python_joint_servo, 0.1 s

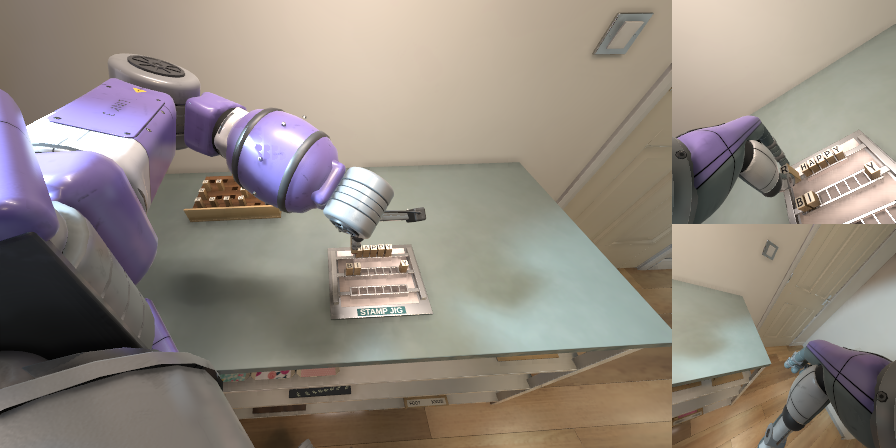R joints 19 121 17 131 86 -52 59, 441 -261 317, 0 0 -100, 100 0 0, 96, tips 15 -12 123, 21 106 124, 4 106 125, -13 107 122. L joints 109 66 -106 135 41 -96 128, 409 278 105, 2 -4 -100, -59 -80 2, 3, tips 15 -34 124, 16 -59 125, 7 -45 63, -11 -44 55. Torso joints 424. Base. Head 46 47. Camera 144 57 525, 47 49 -74, 72 -69 0
right.servo_j([0.326, 2.111, 0.297, 2.293, 1.501, -0.911, 1.038])
right.gripper.move(0.096)
right.move_thumb(0.015, -0.012, 0.123)
right.move_index(0.021, 0.106, 0.124)
right.move_middle(0.004, 0.106, 0.125)
right.move_ring(-0.013, 0.107, 0.122)
left.servo_j([1.902, 1.147, -1.851, 2.351, 0.720, -1.679, 2.236])
left.gripper.move(0.003)
left.move_thumb(0.015, -0.034, 0.124)
left.move_index(0.016, -0.059, 0.125)
left.move_middle(0.007, -0.045, 0.063)
left.move_ring(-0.011, -0.044, 0.055)
torso.move(0.424)
base.move(0.000, 0.000, 0.000)
head.move(0.804, 0.828)

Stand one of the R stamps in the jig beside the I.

left.servo_j([1.882, 1.047, -1.847, 2.335, 0.717, -1.722, 2.229])
left.gripper.move(0.000)
left.move_thumb(0.015, -0.043, 0.121)
left.move_index(0.017, -0.051, 0.123)
head.move(0.802, 0.828)
